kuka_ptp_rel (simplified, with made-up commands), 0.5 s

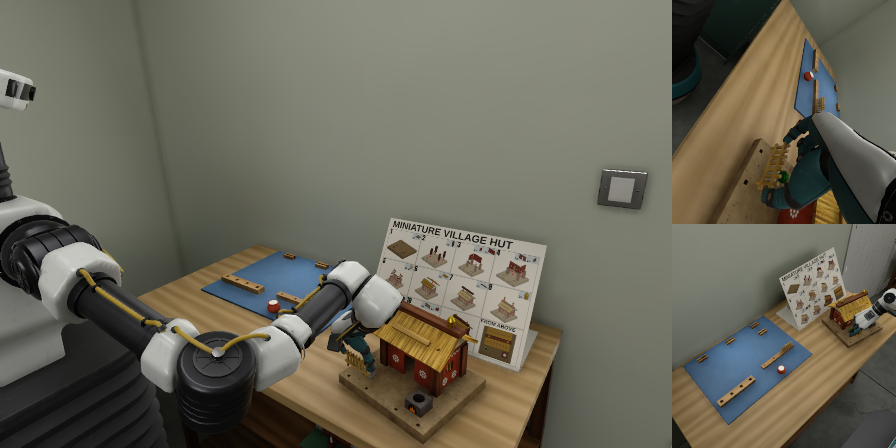R joints 5 71 95 104 -71 -82, 428 -460 90, 26 -6 -96, 21 98 0, 47, tips 16 4 124, 15 86 125, 6 45 63, -10 43 56, -22 42 51. Torso joints 322. Base. Camera -195 -897 665, 75 57 -33, 59 -81 -5

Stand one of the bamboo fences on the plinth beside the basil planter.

PTP_REL {A1 -0.78, A2 -2.75, A3 -0.80, A4 -2.73, A5 0.80, A6 -0.96}
GRIP(31.4)
